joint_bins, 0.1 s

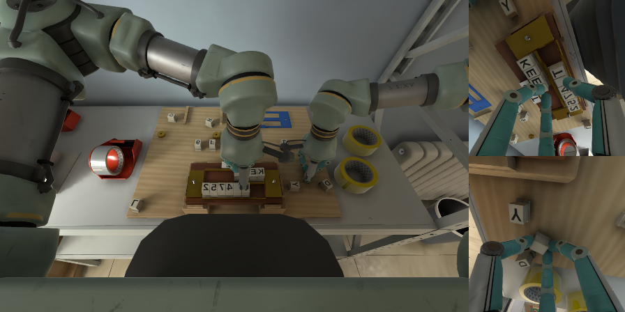R joints 103 43 -120 119 -112 88 -109, 398 -231 930, -11 -8 -99, 91 -41 -7, 18, tips 0 -32 145, 9 5 146, -7 5 147. L joints 104 10 -95 122 -111 98 -96, 340 -17 1027, 3 1 -100, -100 -7 -3, 24, tips 0 38 147, 10 -6 147, -9 -7 147. Torso joints 398. Base. Head 0 54. Camera 99 -3 1423, 58 0 -81, 0 -100 0

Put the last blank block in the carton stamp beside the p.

134 127 130 129 133 132 125 6 128 128 128 128 128 128 128 128 128 127 138 124 122 127 128 126 44 128 129 128 128 128 128 128 128 128 128 128 128 128 128 128
